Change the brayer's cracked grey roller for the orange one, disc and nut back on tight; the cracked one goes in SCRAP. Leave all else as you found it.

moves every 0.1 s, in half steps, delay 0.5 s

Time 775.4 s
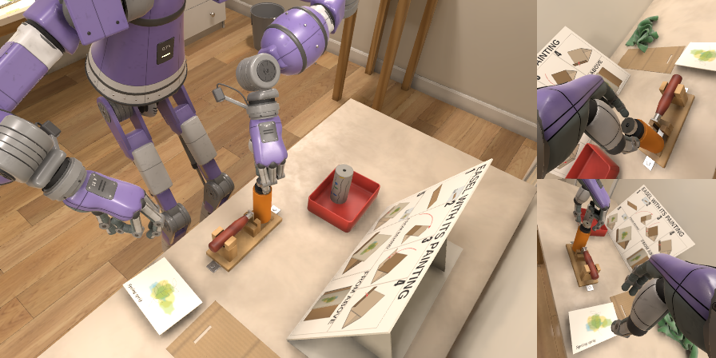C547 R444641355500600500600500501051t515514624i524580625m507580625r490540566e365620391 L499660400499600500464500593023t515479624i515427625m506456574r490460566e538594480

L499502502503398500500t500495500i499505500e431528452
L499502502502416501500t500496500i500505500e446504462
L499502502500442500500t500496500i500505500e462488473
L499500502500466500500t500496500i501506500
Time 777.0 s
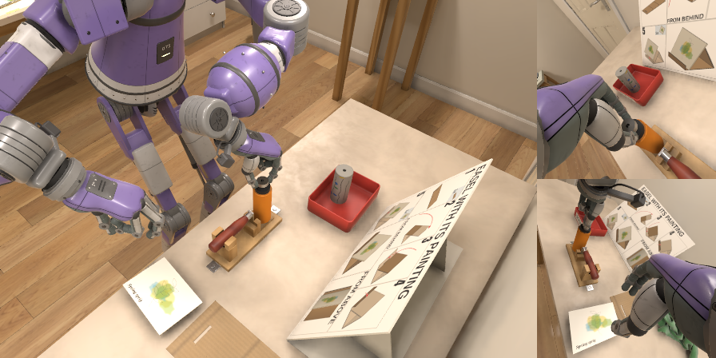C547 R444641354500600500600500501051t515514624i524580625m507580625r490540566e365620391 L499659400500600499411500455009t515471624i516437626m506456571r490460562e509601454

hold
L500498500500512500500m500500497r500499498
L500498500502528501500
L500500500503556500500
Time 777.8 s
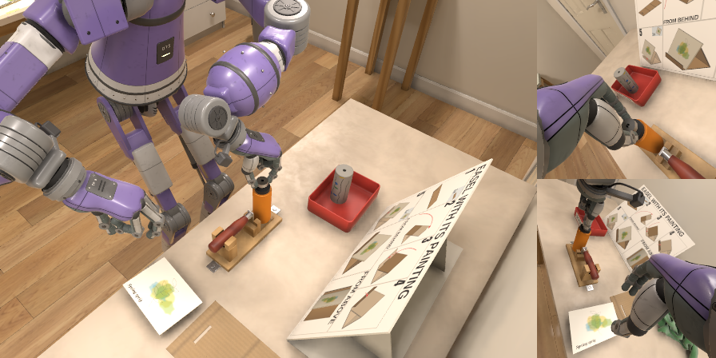C547 R444641354500600500600500501051t515514624i524580625m507580625r490540566e365620391 L499659400500600499408500461009t516471625i515437626m507456564r490458557e510601455

L500498500500602500500
L499500502502602501500
L499500502502602501500e554482569
L500500500500604503500
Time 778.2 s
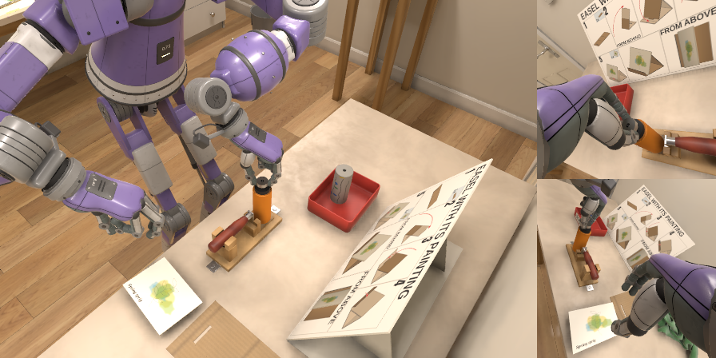C547 R444641355500600500600500501051t515514624i524580625m507580625r490540566e365620391 L499659400500600500402500521009t517470625i515437626m507456563r490458556e520599461

L502500501499602502500e536478557
L503500500499594502500
L503500500502584501500
L501500498502576501500
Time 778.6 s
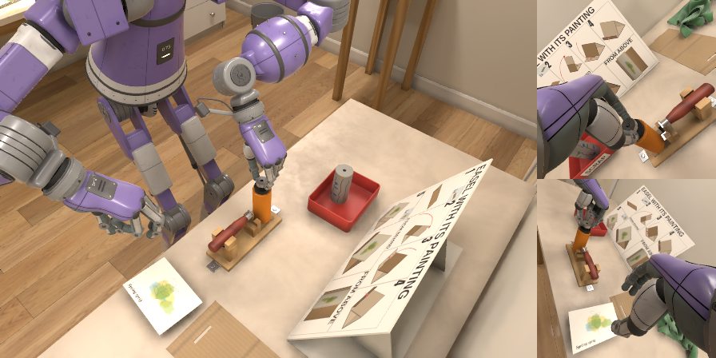C547 R444641354500600500600500501051t515514624i524580625m507580625r490540566e365620391 L498659400500600501443500582010t516471624i515437626m507455563r489457556e533597474

L503498497500572503500
L501498498499570502500
L501498498500574500500e491568492
L501500498500584500500e477582475
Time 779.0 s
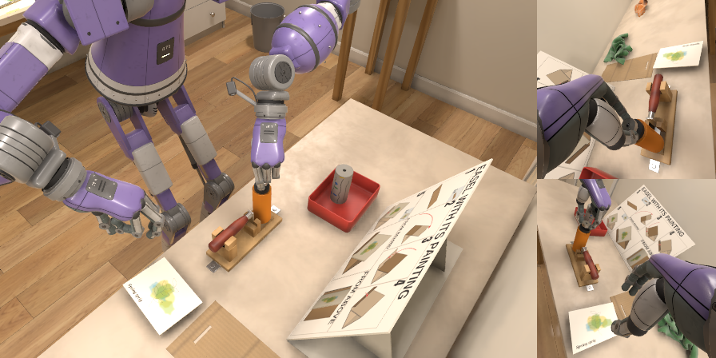C547 R444641355500600500600500501051t515514624i524580625m507580625r490540566e365620391 L498659400501600500510500600010t516470624i515437626m507455563r489457556e541593485

L500500500500590500500t499491497i502510497
L499498502499572502500t500497499i501503499
L499498502500546500500t500501500i500499500
L500500500500518500500t500501500i499499500
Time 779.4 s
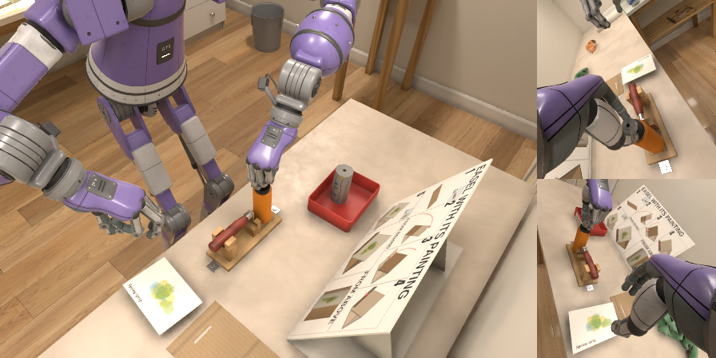C547 R444641354500600500600500501051t515514624i524580625m507580625r490540566e365620391 L499659400500600500558500581010t516470624i515437626m507455563r489457556e541594486

L500500500498492499500t500502500i500498500
L500500500500468497500t500502500i500498500
L500500500501448498500t500506500i500494500m500500502r500501502e526484535
L500500500500432500500t500507500i500493500m500501506r500501505
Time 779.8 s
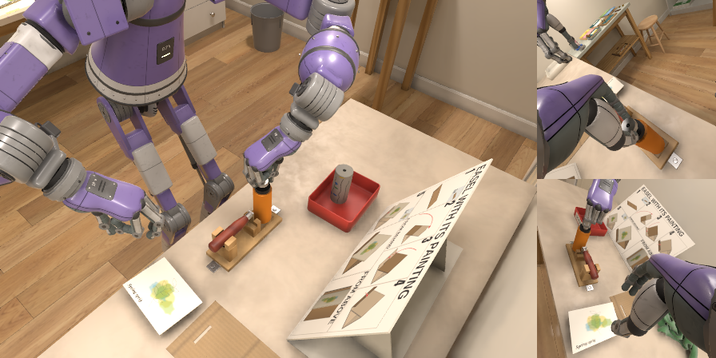C547 R444641354500600500600500501051t515514624i524580625m507580625r490540566e365620391 L499659400499600500593501536011t516471624i515435626m507455563r489457556e534606478

L502500501500420500500t499505500
L500500500500418500500t499502500m500500506r501501505
L499500502499418502500m500500506r501501505
L499500502499418502500
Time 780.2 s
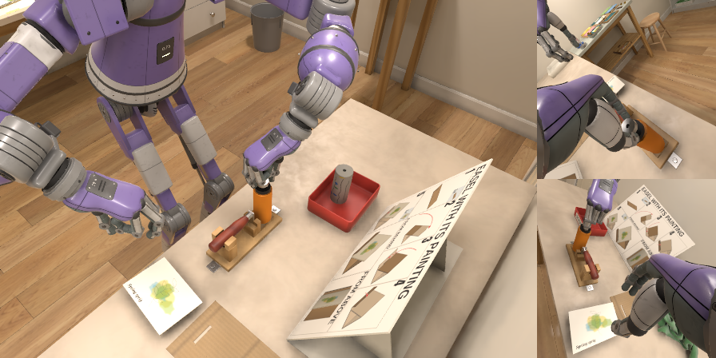C547 R444641354500600500600500501051t515514624i524580625m507580625r490540566e365620391 L499659400500600500585499553016t516475624i515433626m507455563r489457556e537605481

L499500502500414500500r500501503
L500500497500408500500
L500500497500402500500
L500500497498394499500
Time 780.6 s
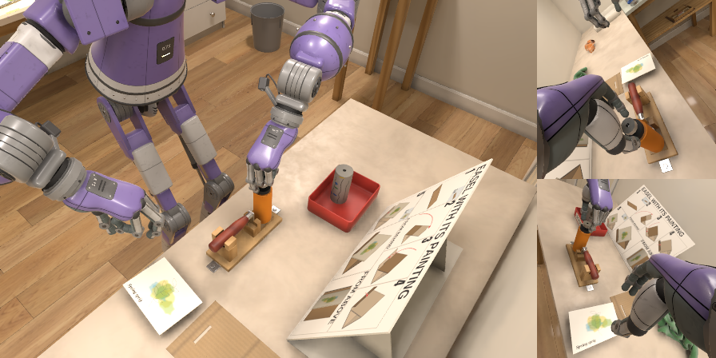C547 R444641355500600500600500501051t515514624i524580625m507580625r490540566e365620391 L499659400501600501548499588023t515480624i515427626m507456570r490459562e541600487

L500498497498392499500m499500501
L500500497500390500500e442522427
L500500500501390498500
L500500500501388498500t500499500i500502500e427510425
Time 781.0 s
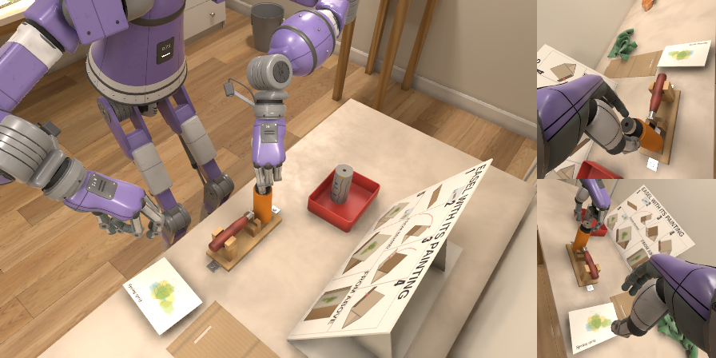C547 R444641355500600500600500501051t515514624i524580625m507580625r490540566e365620391 L499659400500600501487499599023t515480625i515427626m507456573r490460566e540599486

L499502502503392500500t500495500i500506500e428502433
L500500500503390500500e427494438
L499500502501404498500t500495500i500506500e436480448
L499500502501426498500t500495500i500506500e451470461
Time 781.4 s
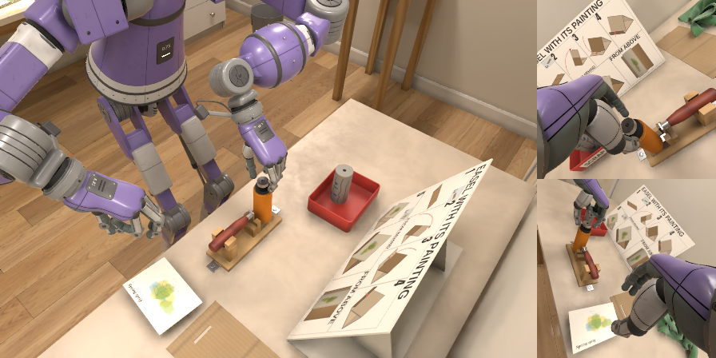C547 R444641355500600500600500501051t515514624i524580625m507580625r490540566e365620391 L499659400499600500421500561023t515480625i515427626m506456574r490460566e532605474

L500498500501448498500t500496500i500506500e465474476
L500500500500470500500t500495500i500507500
L500500500500486500500t500499500i500503499e491492495
Lt501495498i501508497m500500499
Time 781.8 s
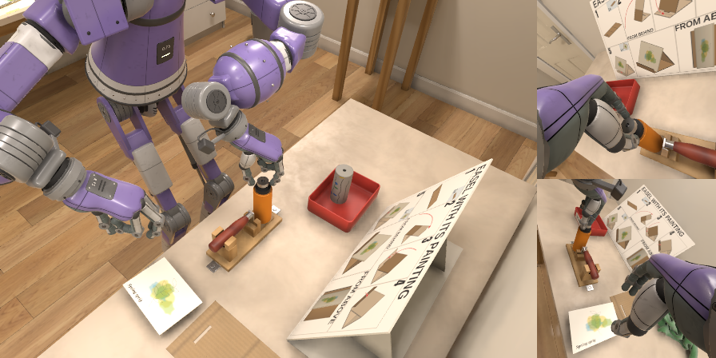C547 R444641354500600500600500501051t515514624i524580625m507580625r490540566e365620391 L499659400500600500402500480016t515475625i515432626m506456574r490460566e514605458

Lt501489497i501512496m500500497r500500497
Lt502486496i502514496
Li502513496m500500497r500500497
L500500500500510500500m500500497r500500497
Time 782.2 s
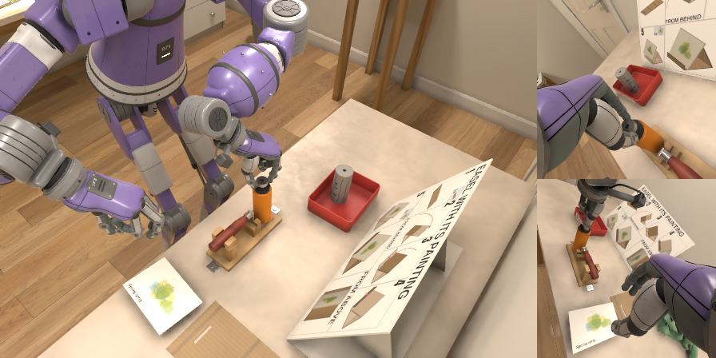C547 R444641354500600500600500501051t515514624i524580625m507580625r490540566e365620391 L499659400500600500411500455011t515472625i515436627m506456574r490460566e509601454

L500500500500526500500m500500497
L500500500499552502500m500500497r500500497
L500500500499580502500e554492533
L500500500500596500500t500487497m500500497r500499497
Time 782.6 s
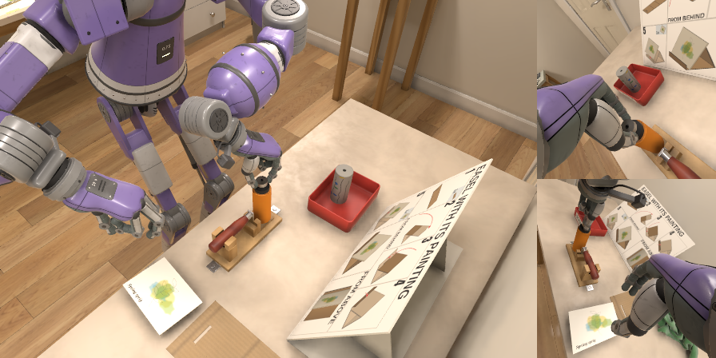C547 R444641354500600500600500501051t515514624i524580625m507580625r490540566e365620391 L499659400500600500411500455010t515472624i515438626m506456572r490460563e509601454

L500500500500604500500
L500500500500602500500
L499500502500602500500m500500497r500499498
L500500503500602500500e559476566
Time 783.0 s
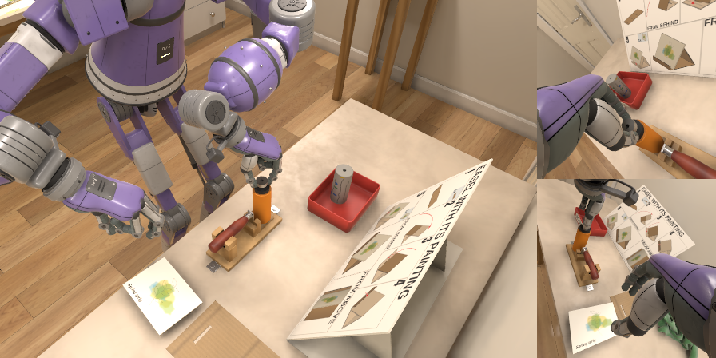C547 R444641354500600500600500501051t515514624i524580625m507580625r490540566e365620391 L499659400500600500402500480010t516471624i515438626m506456568r490460560e513599456

L502500501502604501500
L502500501502604501500t499487496m500499498r500499499e548480567
L502502501500600503500
L503502500500592503500e525478542
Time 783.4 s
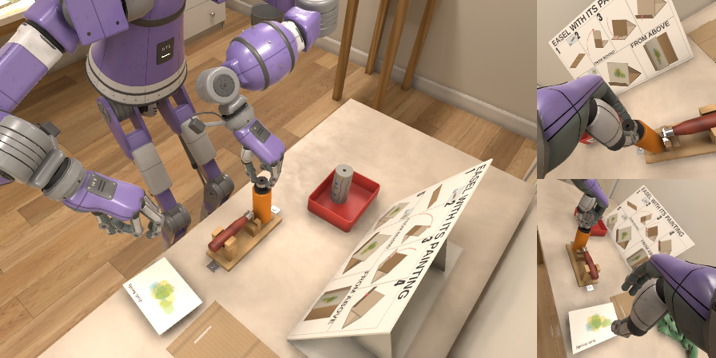C547 R444641354500600500600500501051t515514624i524580625m507580625r490540566e365620391 L499659400500600500415500552010t516471624i515438625m506456566r490459557e526596466

L503502500499580502500
L503500500499572502500
L504500498500568503500
L505500497502568501500
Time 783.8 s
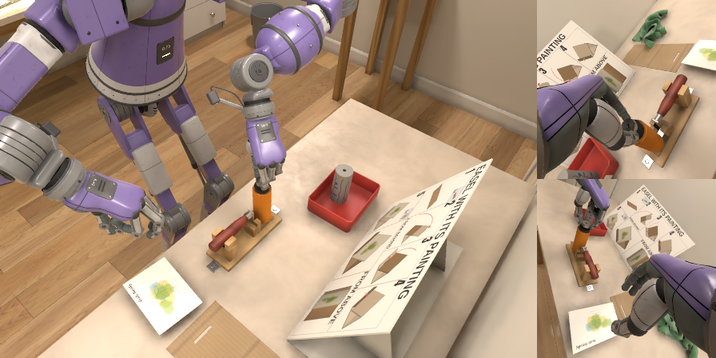C547 R444641354500600500600500501051t515514624i524580625m507580625r490540566e365620391 L498659400501600501474499597010t516471624i515437626m506455563r490458556e537592479

L503500497500566500500e498564496
L498500499500574500500e491586489
L502500501500588500500
L500500500499582502500t500494498i501507498
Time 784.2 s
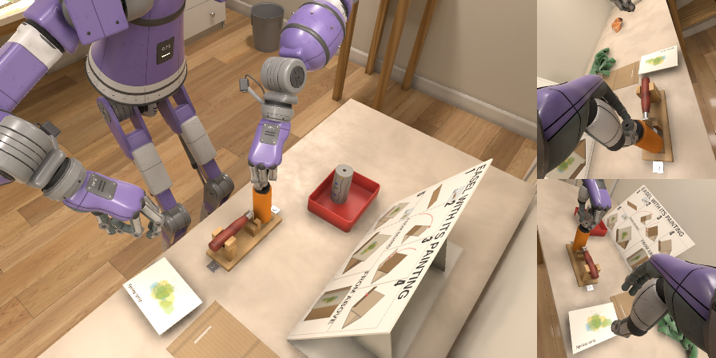C547 R444641354500600500600500501051t515514624i524580625m507580625r490540566e365620391 L498659400500600500531500595010t515471624i515437626m506454562r490457555e541588485

L498500499499562502500t500501500i500501500
L500500500498536499500i500499500
L500500500500508497500t500501500i500498500
L501500498501482498500t499501500i500498500
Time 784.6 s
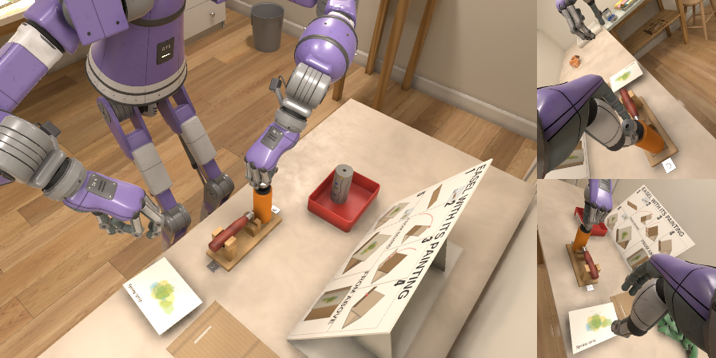C547 R444641355500600500600500501051t515514624i524580625m507580625r490540566e365620391 L499659400500600501575500566010t515471624i515437626m506454562r490457555e540599484

L501500498500460500500t500502500i500497500
L502500501500442500500t499508500i500492500m500501504r500501504e529478540
L502500501500428500500t500506500m500500505r500501505e530454539
L500500500498422499500m500501506r500501505
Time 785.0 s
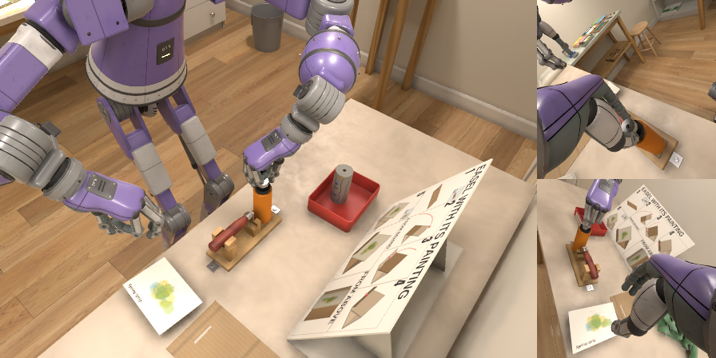C547 R444641354500600500600500501051t515514624i524580625m507580625r490540566e365620391 L499659400499600500594501534013t516473624i515436626m506454562r490457555e534605477

L499500502500424500500m500500506r500501506
L497498500499430502500m500500505r500501505e503440505
L499500502500432503500m500500502r500501504
L499500502502428501500m500500502r500501502
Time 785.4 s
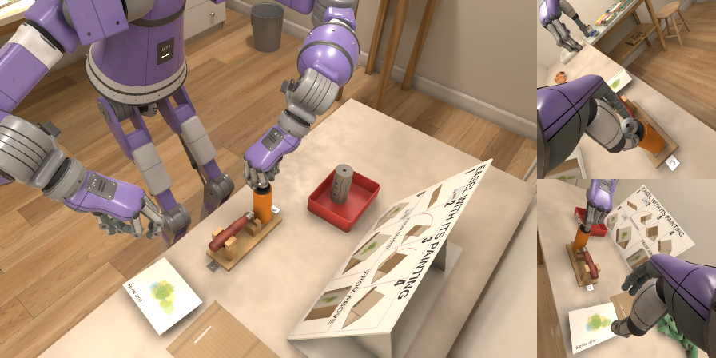C547 R444641354500600500600500501051t515514624i524580625m507580625r490540566e365620391 L499659400500600500579500562020t515477624i515430626m506455564r490458557e538603482

L500502500500420500500
L501498496498410499500m500500502r500500501
L500500497498400499500e474518457
L500498497500394500500
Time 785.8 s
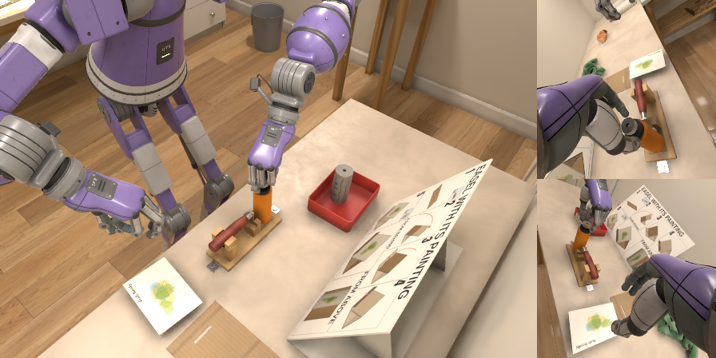C547 R444641354500600500600500501051t515514624i524580625m507580625r490540566e365620391 L499659400500600500536500593024t515480624i515427626m506455571r490459564e541591486

L500500497500392500500m500501501e450516432
L501502498500392500500
L500500500501390498500
L500498500501392498500t500497500i500505500
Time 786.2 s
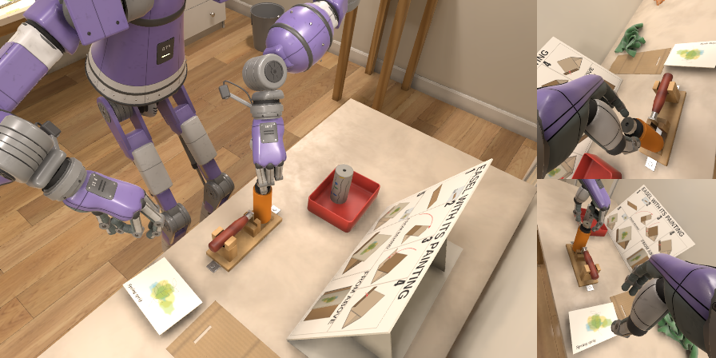C547 R444641355500600500600500501051t515514624i524580625m507580625r490540566e365620391 L499659400500600500477500597024t515480624i515427626m506456573r490460566e539591483

L499500502501390498500t500495500i500506500
L499502502503394500500i500506500
L496502502503414500500t500496500i500506499e440518462
L497502503500438500500t500496500i500506499e458494472
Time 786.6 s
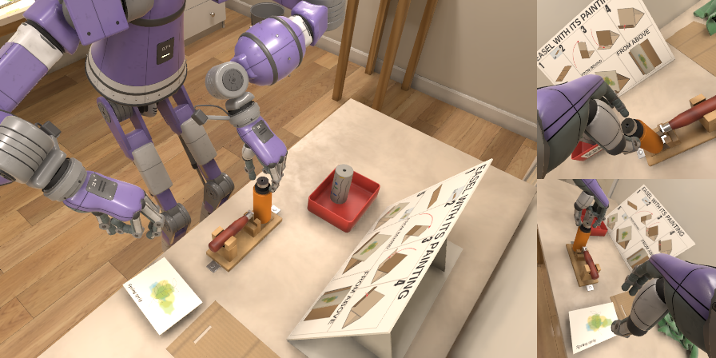C547 R444641354500600500600500501051t515514624i524580625m507580625r490540566e365620391 L499659400499600499416500553023t515480624i515427626m506457574r490460566e530595470

L500500500500462500500t499496500i500506500
L500500500500480500500t499496500i499500500e487490491
Lt500496500
L500500500500498500500t500497499i500505498
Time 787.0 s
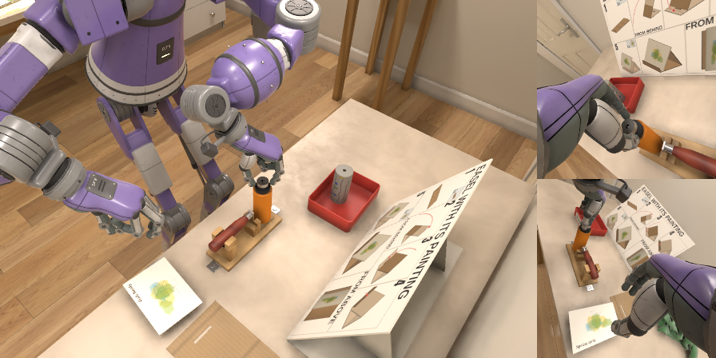C547 R444641354500600500600500501051t515514624i524580625m507580625r490540566e365620391 L499659400500600500404500473015t516475624i515433626m506457574r490460566e513603456

L500500500t501494498i502511497m500500498r500500498
Lt501489497i502516496m500500497r500500497
Li502514496m500500497
Lt501488497m500500497r500500497
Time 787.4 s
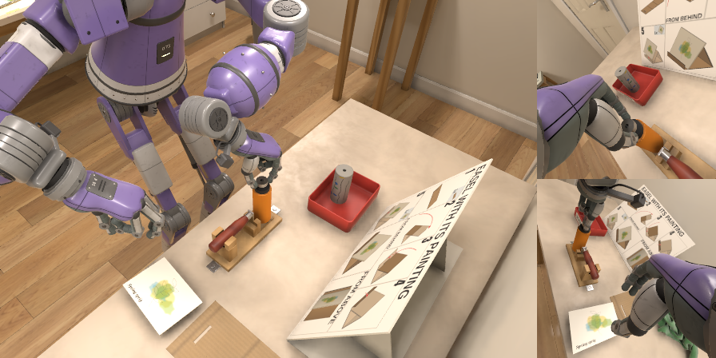C547 R444641354500600500600500501051t515514624i524580625m507580625r490540566e365620391 L499659400500600500410500455011t515472624i515435626m506457574r490460566e509601454

L500500500500506500500m500500497r500500497
L500500500500520500500m500500497
L500500500500542500500m500500497r500500497
L500500500502570501500
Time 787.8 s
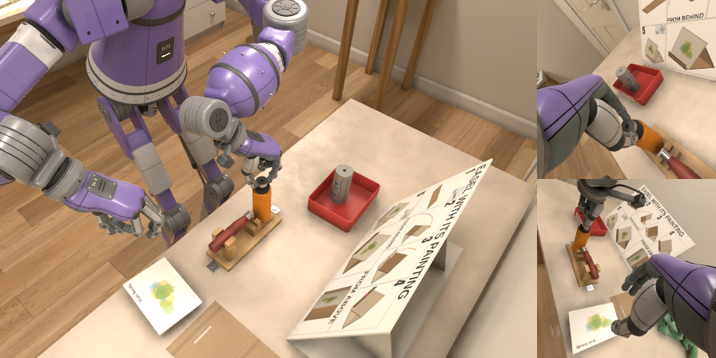C547 R444641355500600500600500501051t515514624i524580625m507580625r490540566e365620391 L499659400500600500411500455010t515472624i515437625m506456572r490460564e509601454

L500500500502592501500m500500497r500499497e560490541
L502500501500602500500
L502500501500604500500m500500497r500499498
L500500500500600500500e563474559
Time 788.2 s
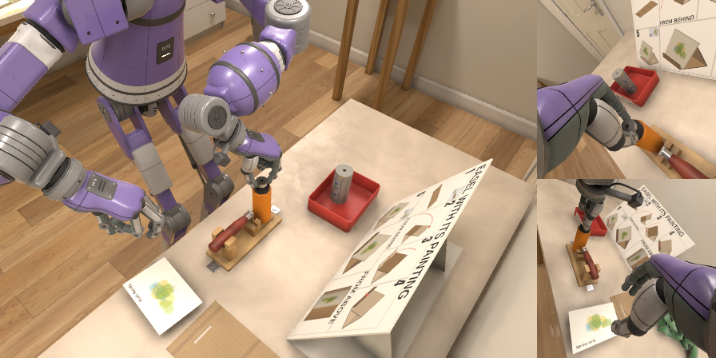C547 R444641354500600500600500501051t515514624i524580625m507580625r490540566e365620391 L499659400500600500407500464010t515471624i515438625m506456568r490460561e510601455

L500500500500602500500
L502500501499602502500i502512497m500499499r500499499e556480566
L502500501500604503500
L502500501502602501500e540482561
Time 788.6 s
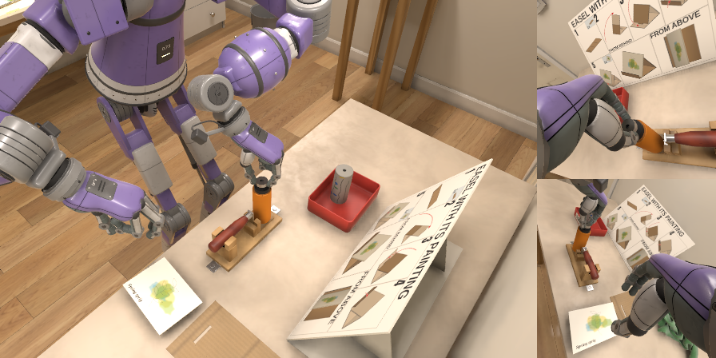C547 R444641354500600500600500501051t515514624i524580625m507580625r490540566e365620391 L499659400500600500408500539010t516472624i515438625m507456565r490459557e525597465

L502500501502598501500
L503502500500584503500e515476529
L503502500500576503500
L504500498499570502500
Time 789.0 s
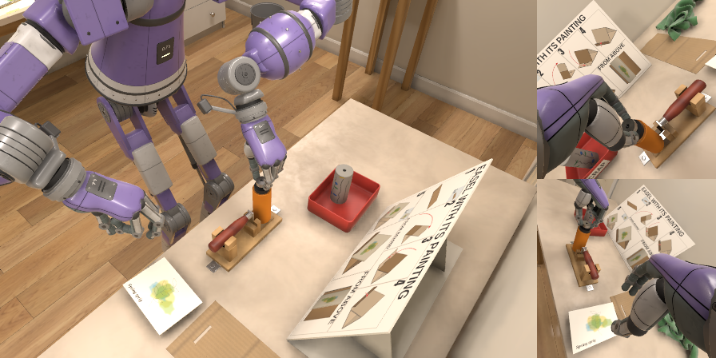C547 R444641355500600500600500501051t515514624i524580625m507580625r490540566e365620391 L499660400500600500459500591010t516471624i515437625m507455563r490458556e537593479

L503500497499566502500
L503500497499566502500e502556501
L501500498502572501500e492586494
L503500500500584500500t498489497i502513496r500499500
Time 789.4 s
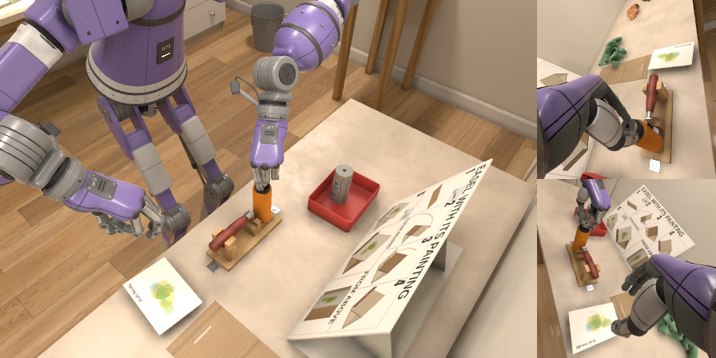C547 R444641354500600500600500501051t515514624i524580625m507580625r490540566e365620391 L498660400501600501516499599010t516471624i515437626m507455563r490457556e540589485

L500500500500588500500t499493498i501509497
L498500499500568500500t500498500i500502500r500501500
L500500500500542500500t501501500i500499500r500501500
L500500500498514499500t501501500i500498500
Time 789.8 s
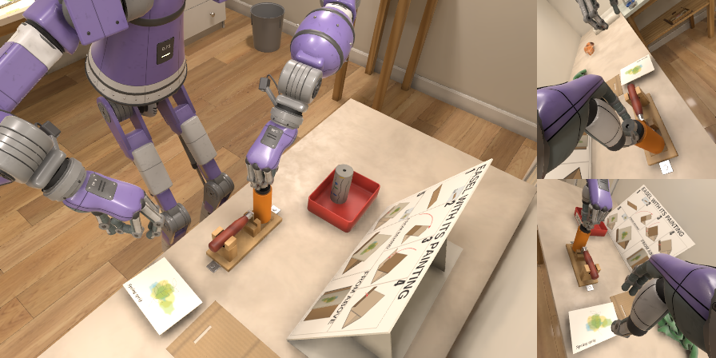C547 R444641355500600500600500501051t515514624i524580625m507580625r490540566e365620391 L499659400500600500566500575010t516471624i515437626m507455563r490457556e540598485

L500500500498490499500t500502500i500498500
L502500501501466498500t500502500i500498500
L502500501500446500500t499506500i500493500m500500502r500501502
L500500500500432500500i500493500m500501505r500501505e530464539
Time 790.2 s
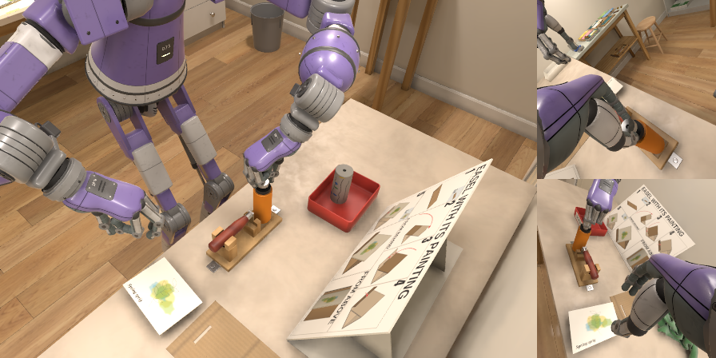C547 R444641354500600500600500501051t515514624i524580625m507580625r490540566e365620391 L499659400499600500593501538011t516472624i515436626m507455563r490457556e535604478

L500500500500424500500t499504500m500500506r500502507
L500500500500424500500m500500506e517440520
L500500500500428500500m500500506r500501505e506438508
L499500502500432500500m500501505r500500503
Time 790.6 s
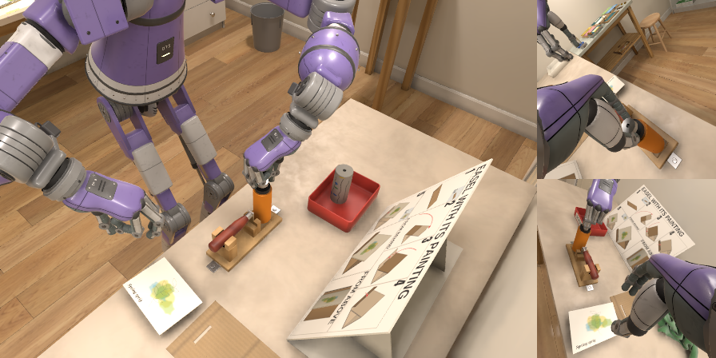C547 R444641354500600500600500501051t515514624i524580625m507580625r490540566e365620391 L499659400500600500587500549015t517474624i515434626m507455563r490458556e536604479

L497500500499430502500m500500502
L500502500500422503500m500500501e493502486
L501498498500414500500r500500501
L500498497498406499500
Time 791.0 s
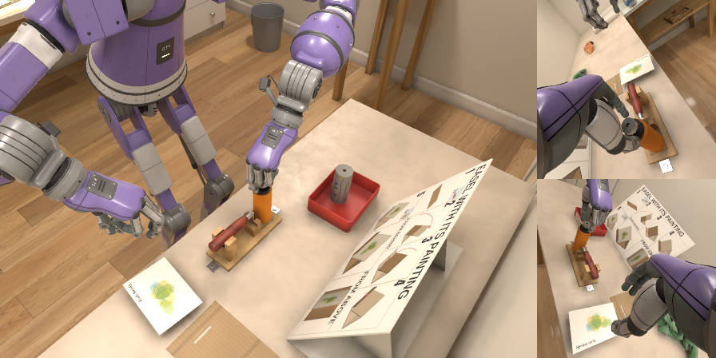C547 R444641355500600500600500501051t515514624i524580625m507580625r490540566e365620391 L499660400501600500550499586023t516479624i515427626m507456570r490460563e541595486

L500498497498396499500e466520447
L500500497500390500500m500500501
L500500497500390500500e442518427
L500502500501390498500
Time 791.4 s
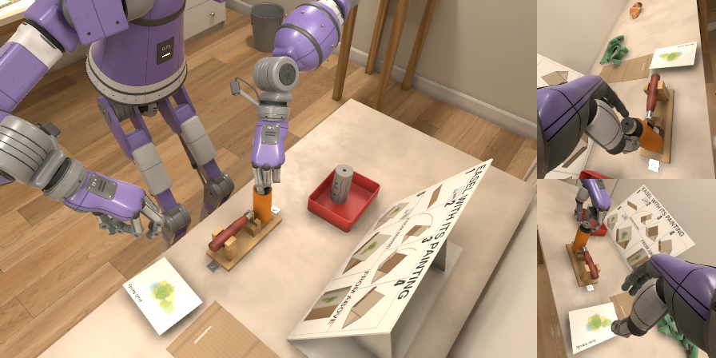C547 R444641355500600500600500501051t515514624i524580625m507580625r490540566e365620391 L499660400500600501491499600023t516479624i515427626m507456573r490460566e540590483

L500500500501392498500t500498500i500504500
L499500502503390500500t500495500i500507500
L499502502503390500500i500507500
L499502502501408498500t499495500i500507499e437524460
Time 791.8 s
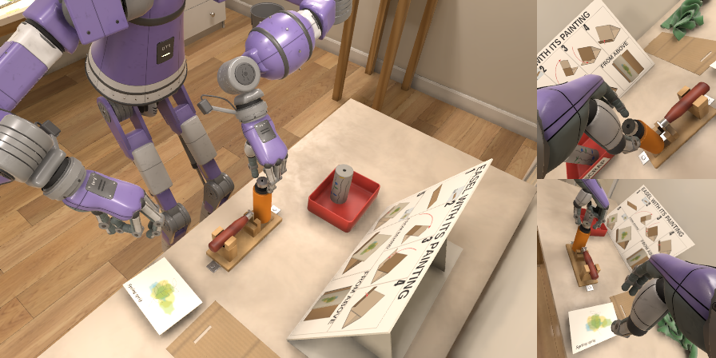C547 R444641354500600500600500501051t515514624i524580625m507580625r490540566e365620391 L499660400499600500431500573023t516479624i515427626m507456574r490460566e534594475

L496502502500430500500t499496500i500507500e453500468
L499500502500456500500t499496500i500507500
L500500500500474500500t500496500i500501500e483490489
L498500499500488500500t501497499i501505498
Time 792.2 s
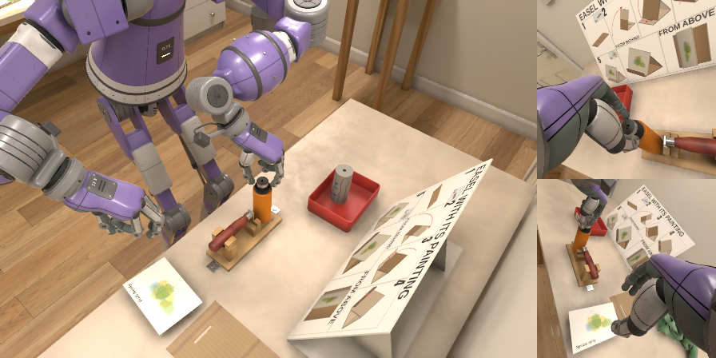C547 R444641355500600500600500501051t515514624i524580625m507580625r490540566e365620391 L499659400500600500400500503017t516476624i515432626m507456574r490460566e520600461

Lt502492498i502510497m500500498r500500498
Lt502488497i502515496m500500497r500500497
L500500500t502487496i502515495
L500500500500502500500m500500497r500500497
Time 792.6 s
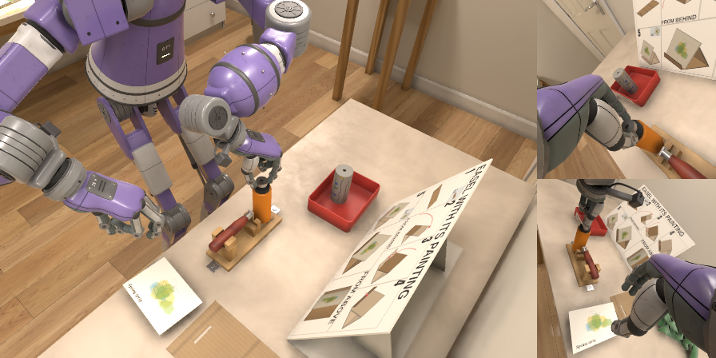C547 R444641355500600500600500501051t515514624i524580625m507580625r490540566e365620391 L499659400500600500409500458011t514473625i515437627m507456574r490460566e510602455

L500500500500514500500m500500497r500500497
L500500500500530500500m500500497
L500500500500558500500i502514496m500500497r500500497
L500500500502584501500
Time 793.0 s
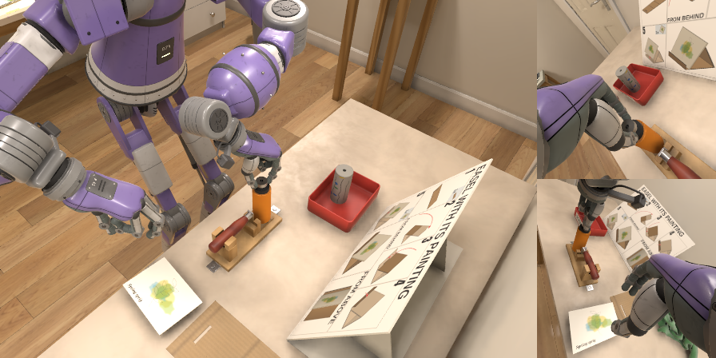C547 R444641354500600500600500501051t515514624i524580625m507580625r490540566e365620391 L499660400500600500411500455010t515472624i515438626m507456572r490460564e509601454

L500500500502598501500m500500497r500499497e565488547
L500500500500602500500
L500500500499602502500t500487497m500500497r500499498
L502500501499600502500e565474563
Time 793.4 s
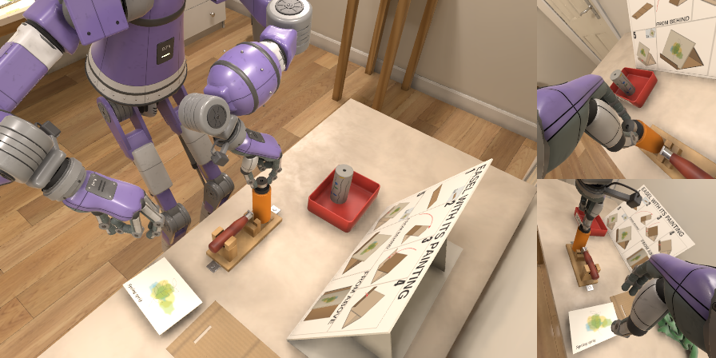C547 R444641354500600500600500501051t515514624i524580625m507580625r490540566e365620391 L499660400500600500405500470010t516472624i515438625m507456569r490460561e511601455

L500500503500602500500m500500497r500499499
L500500503500604500500e555478571
L502500501502602501500
L503502500502600501500m499499499r500499499e533480551
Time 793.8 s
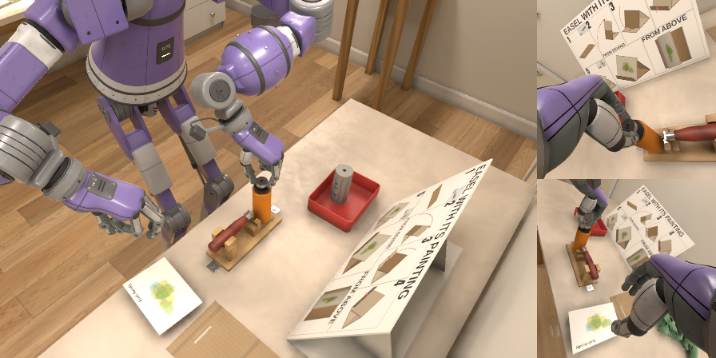C547 R444641354500600500600500501051t515514624i524580625m507580625r490540566e365620391 L499660400500600500408500539010t516472624i515438626m507456566r490459558e523598464

L503502500500592503500
L503500500500580503500
L503500500500572503500
L504500498499566502500
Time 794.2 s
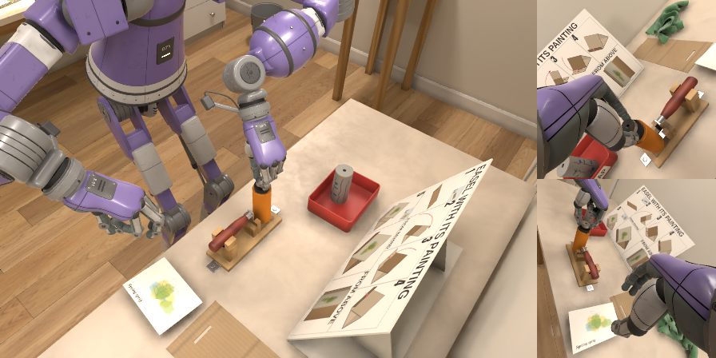C547 R444641354500600500600500501051t515514624i524580625m507580625r490540566e365620391 L498660400501600500459500591010t516472624i515438626m507456563r490458556e536593477

L503500497499564502500
L503500497502566501500e495568496
L501500498502578501500e485586484
L502502501500588500500t499488497i502513496
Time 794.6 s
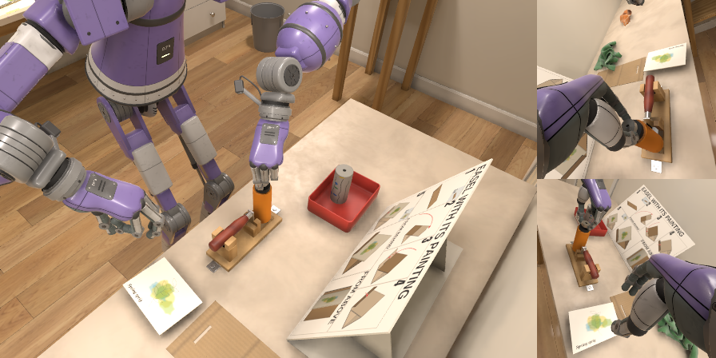C547 R444641354500600500600500501051t515514624i524580625m507580625r490540566e365620391 L498660400501600501523499597010t516472624i515438626m506455562r490457556e540589485

L500500500497580500500t499495499i501506499
L500500500500560500500t500501500i500499500
L500500500500528500500
L500500500500502500500t501502500i500499500
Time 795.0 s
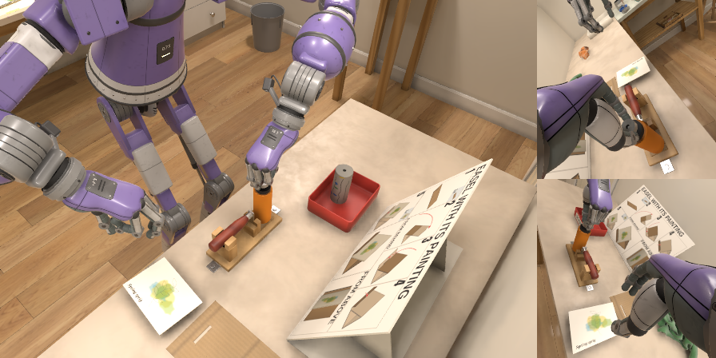C547 R444641354500600500600500501051t515514624i524580625m507580625r490540566e365620391 L499660400500600501566500575010t516472624i515438626m506455562r490457556e540595485

L502500501500476497500t500502500i500498500
L500500500500456497500t500504500i500497500e524486531
L500500500500438500500t499508500i500490499m500501505r500502504
L500500500500426500500t499505500i500492499m500501504r500503506e528456535
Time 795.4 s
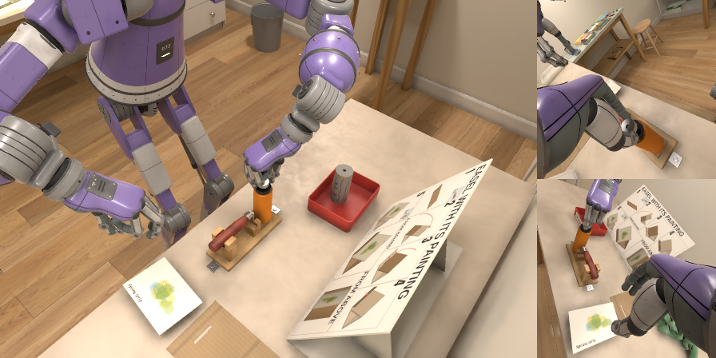C547 R444641354500600500600500501051t515514624i524580625m507580625r490540566e365620391 L499660400499600500594501534012t516473624i515436626m506455562r490457556e534605478

L502500501500422500500t499502500i500495499m500501508r500502508
L500500500500426500500m500501507e513438516
L499500502499430502500m500500506r500500504e502442501
L499500502499432502500m500500502
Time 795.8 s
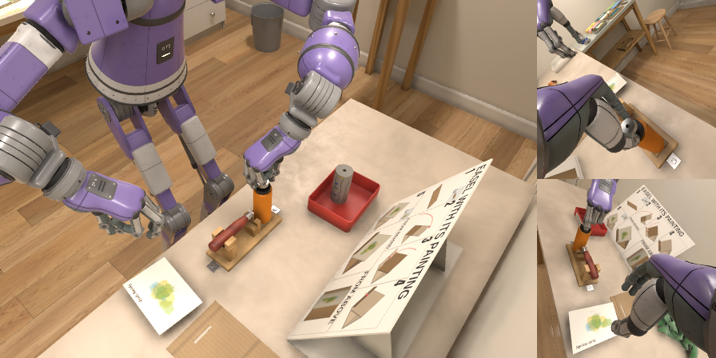C547 R444641354500600500600500501051t515514624i524580625m507580625r490540566e365620391 L499660400500600500585500553017t516476624i515433626m506455562r490457556e536604480

L499500502502426501500m500500502r500500502
L500500497502418501500m500500502
L501498496498412499500e483518470
L500498497498402499500
